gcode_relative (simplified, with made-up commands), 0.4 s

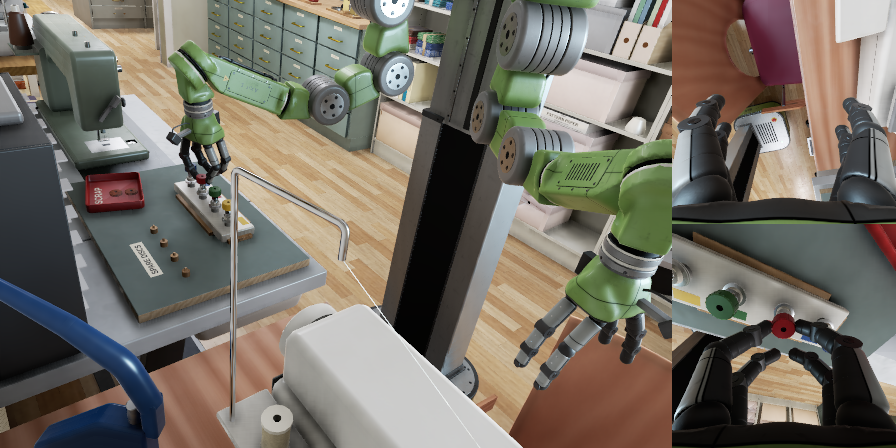R 450 -298 100, -13 -5 -99, 37 -93 0, 22, tips 18 -19 146, 18 19 147, -18 13 145, -18 -12 145. L 333 526 181, 0 0 -100, 96 -28 0, 126, tips 18 74 147, 18 -74 147, -18 -74 147, -18 74 147. Base. Camera 904 659 625, -58 -63 -52, -78 61 12

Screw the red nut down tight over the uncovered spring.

T1 G91 G1 X-0.3 Y1.2 Z-0.1 A-0.1 B0.1 C-4.7 S5.3
T1 M100 (thumb) 0.0 10.4 -3.5
T1 M100 (index) 0.0 -15.1 -6.2
T1 M100 (middle) 0.0 -13.9 -5.5
T1 M100 (ring) 0.0 14.5 -5.4
